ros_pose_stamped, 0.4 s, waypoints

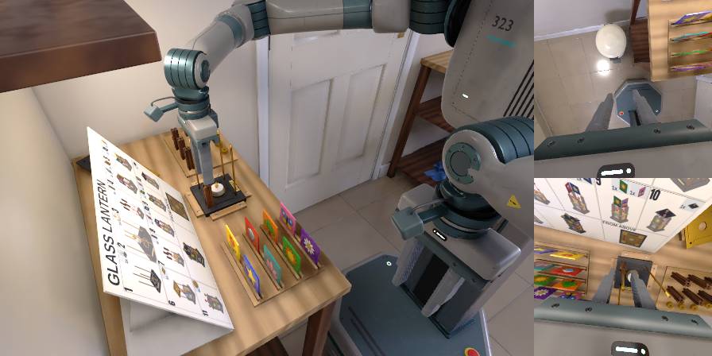R 595 -330 127, 1 2 -100, 7 -100 -1, 36. L 407 141 178, 0 0 -100, 6 -100 0, 46. Base. Camera 719 265 630, -33 -67 -66, -90 45 -1
right_pose: {position: {x: 0.5946, y: -0.3305, z: 0.1269}, orientation: {x: -0.999, y: -0.034, z: -0.006, w: 0.008}}
right_gripper: {position: 0.0362}
left_pose: {position: {x: 0.4070, y: 0.1408, z: 0.1782}, orientation: {x: -0.999, y: -0.032, z: 0.001, w: 0.002}}
left_gripper: {position: 0.0455}
base: {forward: 0.0000, left: 0.0000, turn_left: 0.000}

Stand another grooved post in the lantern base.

right_pose: {position: {x: 0.5944, y: -0.3612, z: 0.2129}, orientation: {x: -0.999, y: -0.034, z: -0.005, w: 0.008}}
left_pose: {position: {x: 0.4069, y: 0.1412, z: 0.1782}, orientation: {x: -0.999, y: -0.032, z: 0.001, w: 0.002}}
base: {forward: -0.0001, left: 0.0001, turn_left: 0.000}
